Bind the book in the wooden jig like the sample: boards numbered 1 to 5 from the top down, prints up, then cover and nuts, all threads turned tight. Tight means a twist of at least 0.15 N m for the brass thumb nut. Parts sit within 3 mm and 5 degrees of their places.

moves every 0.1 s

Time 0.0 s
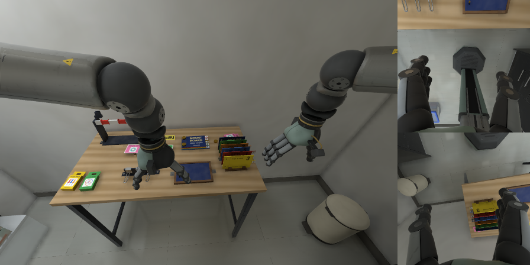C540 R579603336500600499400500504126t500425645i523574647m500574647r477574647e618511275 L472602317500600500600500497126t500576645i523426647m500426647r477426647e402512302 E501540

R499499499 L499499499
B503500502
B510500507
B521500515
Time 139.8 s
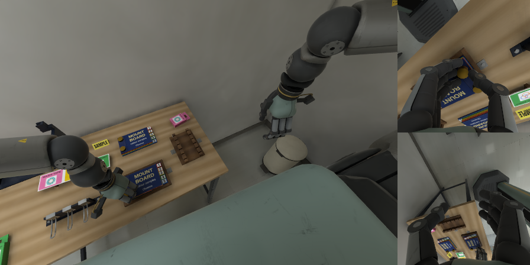C555 R562609332500600500518500402059t500461645i523538646m500538646r477538646e620512294 L428653287500600500407500537020t500518644i523489645m500480646r477489645e370545265 E478555

L499501499500560500500
L499501499500558500500
L499500499500559501500e503494504
L500500499500559501500
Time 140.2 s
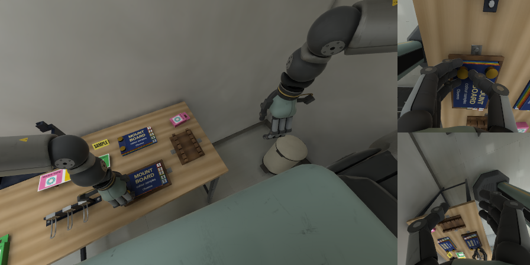C555 R562609332500600500518500402059t500461645i523538646m500538646r477538646e620512294 L428653287500600500470500595020t500517644i523489645m500480646r477489645e370543266 E478555

L501500499500560500500e500505500
L500500499500559500500
L500500499500559500500
L500500499500559500500
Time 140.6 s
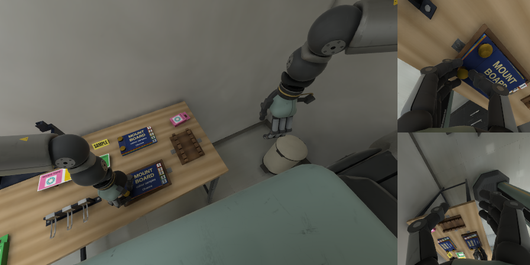C555 R562609332500600500518500402059t500461645i523538646m500538646r477538646e620512294 L429653287500600500556500583020t500518644i523489645m500480646r477489645e371543266 E478555

L500500499500559500500e504494504
L501501498500559500500e501499502
L500501498500559500500e499508499
L500500498500558500500
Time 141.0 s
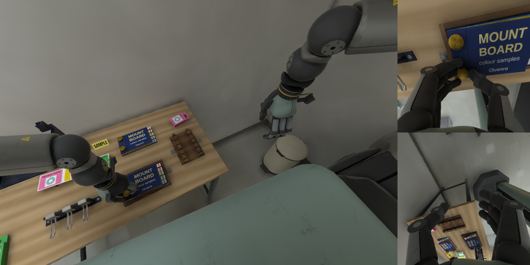C555 R562609332500600500518500402059t500461645i523538646m500538646r477538646e620511294 L429653287500600499600500509020t500517644i523489645m500480646r477489645e371543267 E478555

L500500498501559500500
L499500498501559500500
L499500498500558500500e502494502
L499500499500549500500
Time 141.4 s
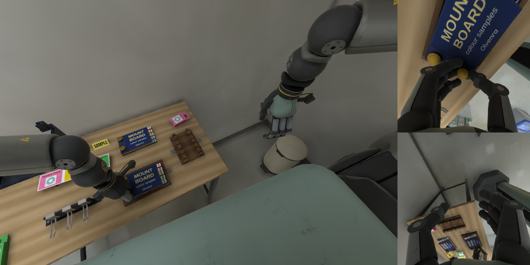C555 R562609332500600500518500402059t500461645i523538646m500538646r477538646e620512294 L429653287500600500571500430020t500518644i523489645m500480646r477489645e371542267 E478555

L499500499500538500500
L499500499500521500500
hold
hold
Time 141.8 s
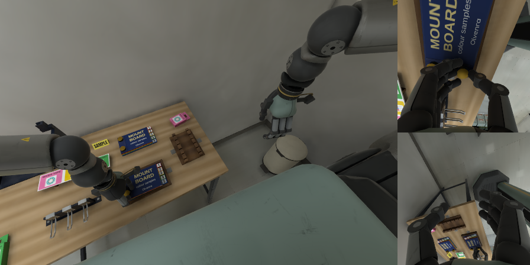C555 R562609332500600500518500402059t500461645i523538646m500538646r477538646e620512294 L429653286500600500550499414020t500518644i523489645m500480646r477489645e371541268 E478555

Lt500495499m500508498
L499499500500498500500t500498499m500503499
L499499501500485500500t500501500m500499500
L498499502501470500500i500499500r500499500
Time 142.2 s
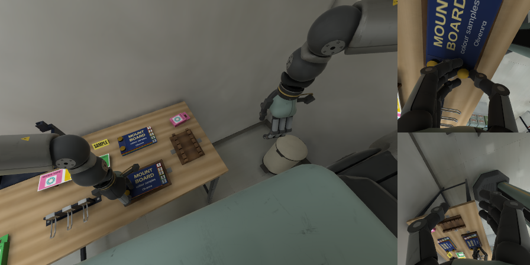C555 R562609332500600500518500402059t500461645i523538646m500538646r477538646e620512294 L429653287500600500563499423023t500520645i523489645m500479647r477489645e371541267 E478555

L498497501501456500500i500498500m500499500r500498500e500500499
L498496500500446500500t500500499m500498500
L499495499500441500500t500501499i500496500m500496500r500496500
L499495499500440500500t500502499i500496500m500497500r500496500
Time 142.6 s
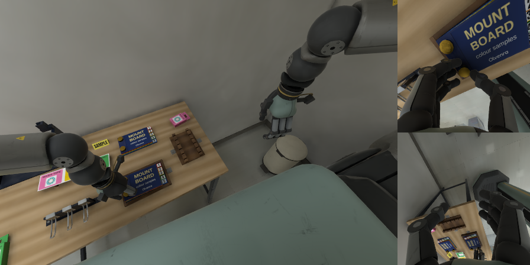C555 R562609332500600500518500402059t500461645i523538646m500538646r477538646e620512294 L429652287500600500600500493027t500521644i523486645m500477647r477486645e370542266 E478555

L499495498500441500500i500496500m500499500r500496500e499501498
L499494498500441500500t500502500i500494501m500501500r500494501e498500497
L499494497500442500500t500502501i500494501r500494501e497501496
L500495497500440500500i500495501r500495501e499501498
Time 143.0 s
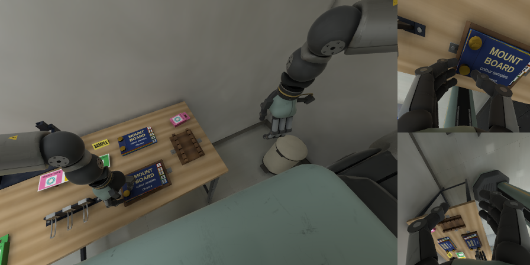C555 R562609332500600500518500402059t500461645i523538646m500538646r477538646e620512294 L428649287500600500568500573029t500523644i523480646m500477646r477480646e369543264 E478555

L500497498501440500500i500497501r500497501e500502499
L500499498501441500500
L500499498500441500500
L501499498500442500500e499505500
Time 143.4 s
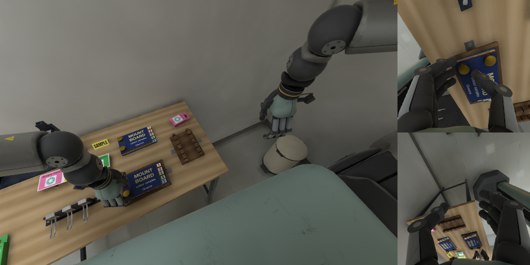C555 R562609332500600500518500402059t500461645i523538646m500538646r477538646e620511294 L428648287500600500485500599030t500524645i523478646m500477646r477478646e368544263 E478555

L501500498500451500500
L501500498500462500500
L500499499500479500500e499499500
L500499499500493500500
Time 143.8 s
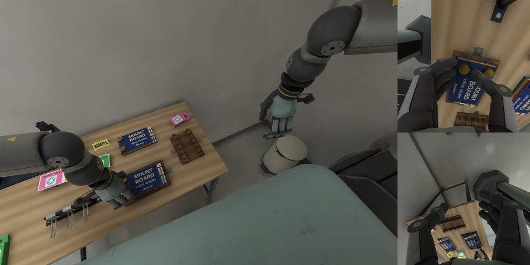C555 R562609332500600500518500402059t500461645i523538646m500538646r477538646e620512294 L428649286500600500443500582030t500524645i523478646m500477646r477478646e368546263 E478555

L500500499
hold
Lt500491500i500492500m500510500r500493500
Lt500489500
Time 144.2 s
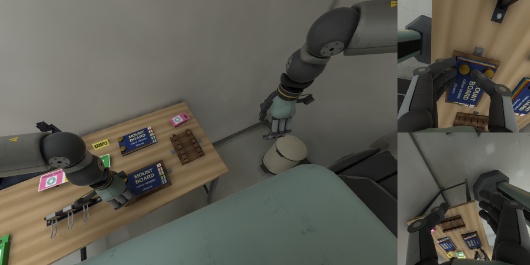C555 R562609332500600500518500402059t500461645i523538646m500538646r477538646e620512295 L429650286500600500442500582022t500521645i523475647m500482647r477475646e368546264 E478555

Li500494500m500510500
Lm500505500
hold
hold
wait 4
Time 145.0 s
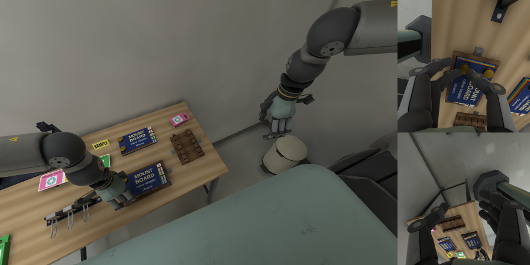C555 R562609332500600500518500402059t500461645i523538646m500538646r477538646e620512295 L429649286500600500442500582007t500513645i523471647m500488647r477471646e368546264 E478555

L500499499501486499500
L500498499501471499500
L501499498500459500500e499501500
L501500499500450500500
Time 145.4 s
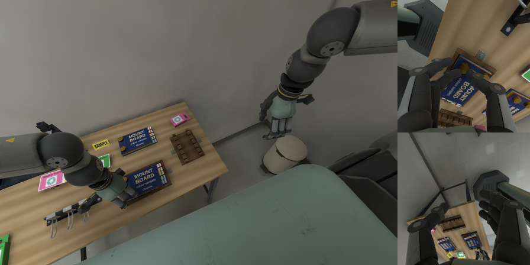C555 R562609332500600500518500402059t500461645i523538646m500538646r477538646e620512295 L429649286500600500416500555007t500513645i523471647m500488647r477471646e368547263 E478555

L501499500500446500500
L501499500500445499500e501503500
L501500499500446499500
L500500499500445500500
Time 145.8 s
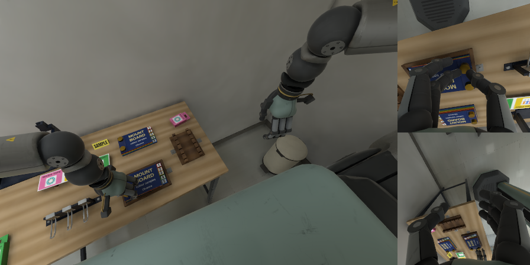C555 R562609332500600500518500402059t500461645i523538646m500538646r477538646e620512294 L429649286501600500403501475007t500513645i523471647m500488647r477471646e368547263 E478555

L500499500500446500500e501503501
L501499500500445500500
L500499500500445499500
L500499500500447499500e500503499
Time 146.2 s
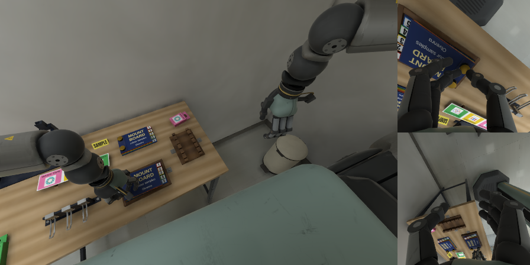C555 R562608332500600500518500402059t500461645i523538646m500538646r477538646e620511294 L429648287501600500453500412007t500513645i523471647m500488647r477471646e367549262 E478555

L499500500500455500500
L499501500500465500500
L500508499500481500500
L500513499500496500500
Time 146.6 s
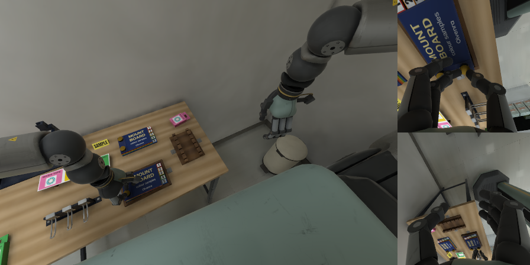C555 R562609332500600500518500402059t500461645i523538646m500538646r477538646e620512294 L429650287500600500502500400007t500513645i523471647m500488647r477471646e367551263 E478555

L500510498501513500500e501503501
L500507497500529500500t500498500e501499502
L500507497500544500500e501500503
L500507496499553500500t500497500
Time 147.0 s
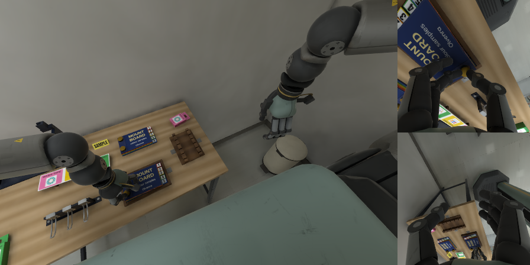C555 R561609332500600500518500402059t500461645i523538646m500538646r477538646e620512295 L429651288500600501474501404007t500514645i523471647m500490645r477471646e368551264 E478555

L499507496499557500500t500496500
L498507497500559500500t500495500
L498507497500559500500t500494499e502499503
L498507498500558501500e503497505
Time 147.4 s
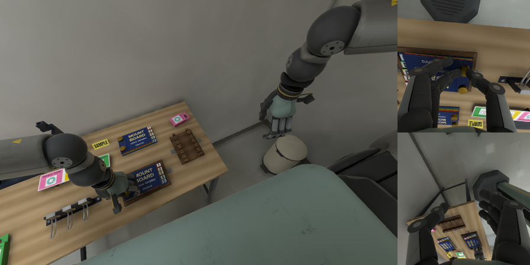C555 R561609332500600500518500402059t500461645i523538646m500538646r477538646e620512295 L429651287500600501406501466007t500513645i523471647m500489645r477471646e368549264 E478555

L498507498500558501500e502500503
L498507499500558500500e501501501
L498507499500559500500e501501501
L498507499500558500500t500500499e503500503
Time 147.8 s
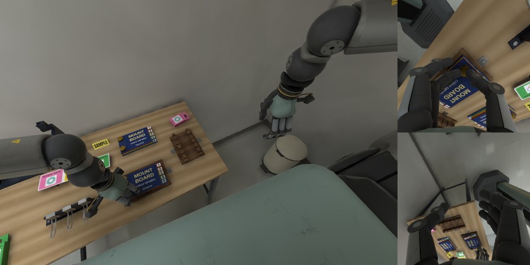C555 R561609333500600500518500402059t500461645i523538646m500538646r477538646e620512295 L429651286500600501413500550007t500513645i523471647m500488645r477471646e368547264 E478555

L498507500500558500500t500501499e502498503
L498507500500559501500t500501498
L498507500500559501500
L498507501500558501500
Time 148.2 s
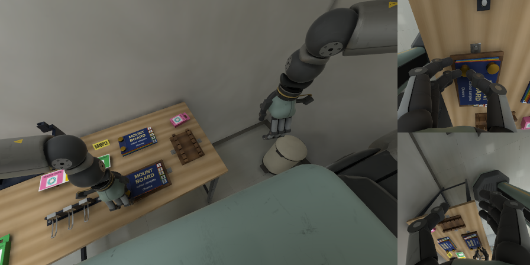C555 R561610333500600500518500402059t500461645i523538646m500538646r477538646e620512296 L428652286500600500482500598008t500514644i523471647m500489645r477471646e368546264 E478555

L499507501501558500500t500499501e504499504
L499507501501558500500e502497503
L500506502501558500500e503499504
L500507501500559500500e503499505
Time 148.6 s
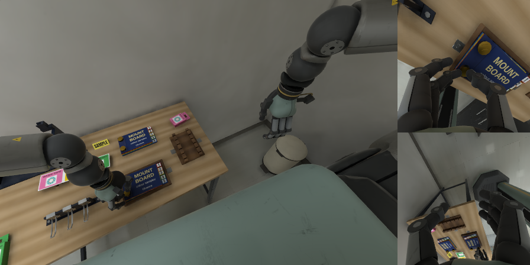C555 R562609333500600500518500402059t500461645i523538646m500538646r477538646e620512295 L428651287500600500563500578007t500514644i523471647m500489645r477471646e369543265 E478555

L500507501500559500500t500498501e502499504
L500507500501558500500e503498504
L501507500501558500500t500498502e503501504
L501507500500559500500e499511501
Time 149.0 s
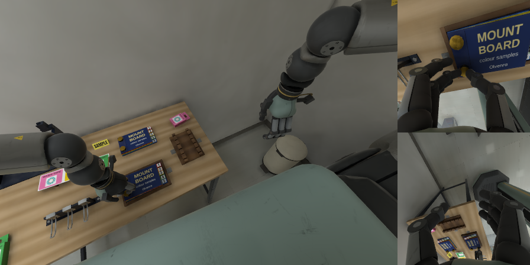C555 R561609332500600500518500402059t500461645i523538646m500538646r477538646e620512295 L428651288500600500599500513007t500513645i523471647m500488645r477471646e370540267 E478555

L501507499500559500500t500499501e497512499
L500508499500557500500e500505502
L500508499500549500500
L500508499500538500500
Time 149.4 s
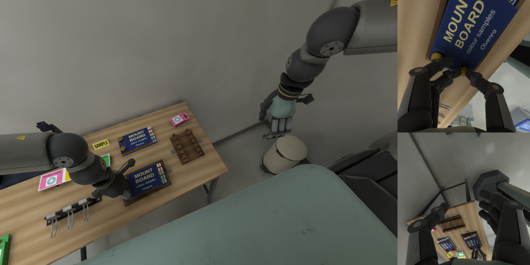C555 R561609333500600500518500402059t500461645i523538646m500538646r477538646e620512295 L429652288500600500571500429007t500512646i523471647m500488646r477471646e370542267 E478555

L499508499500522500500
hold
hold
hold
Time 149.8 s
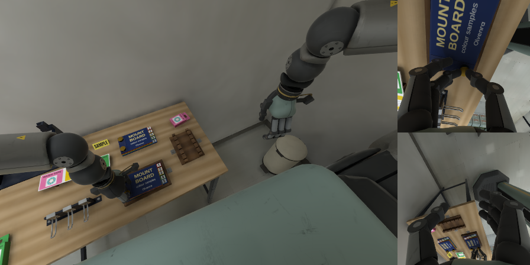C555 R561609332500600500518500402059t500461645i523538646m500538646r477538646e620512295 L429652288500600500556500417007t500512646i523471647m500488646r477471646e370541267 E478555

L499500500
L499493500500498500500
L498493500500486500500t500501498
L499496498500472500500
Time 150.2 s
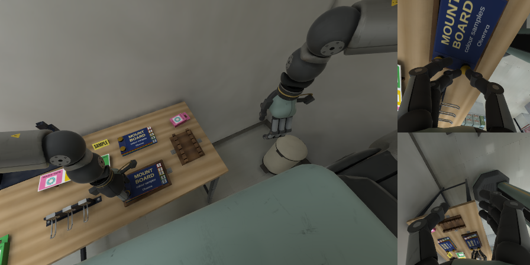C555 R562609332500600500518500402059t500461645i523538646m500538646r477538646e620512294 L429650288500600500568500427006t500512645i523471647m500488647r477471646e371540266 E478555

L499498497500457500500t500501499e500502499
L499499498501447500500
L499500499501443500500
L499500498500442499500e499503498
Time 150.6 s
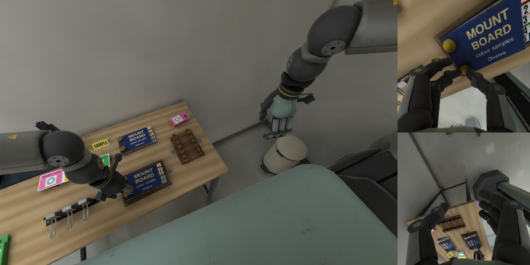C555 R562609332500600500518500402059t500461645i523538646m500538646r477538646e620512294 L428649287500600500600500497007t500513645i523471647m500488647r477471646e369542265 E478555

L499500498500442499500
L499500498500442500500
L500500497500442500500
L500499498500442500500e499505499
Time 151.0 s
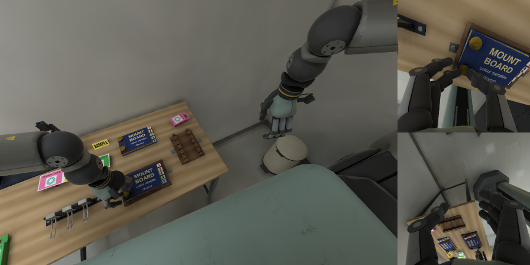C555 R562609332500600500518500402059t500461645i523538646m500538646r477538646e620512294 L428649287500600500566500575007t500513645i523471647m500488647r477471646e368544263 E478555

L500499498500442500500
L500500498500442499500e500502499
L500500497500442499500
L501500498500442500500
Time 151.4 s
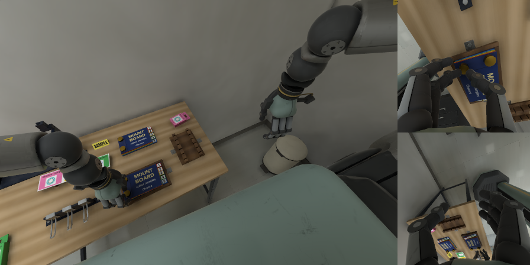C555 R562609332500600500518500402059t500461645i523538646m500538646r477538646e620512294 L428649286501600500485500599007t500513645i523471647m500488647r477471646e368545262 E478555

L501500498500442500500
L501500499500443500500e499503500
L501500499500443500500
L501499500500442500500
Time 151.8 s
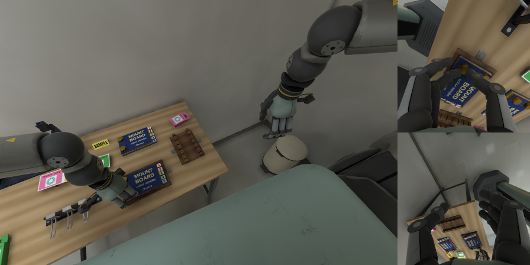C555 R562609332500600500518500402059t500461645i523538646m500538646r477538646e620512294 L429649286500600500421500561007t500513645i523471647m500488647r477471646e368547263 E478555

L501499499500442499500e501503500
L501500499500442499500
L501500499500442500500
L500500500500442500500e501504501
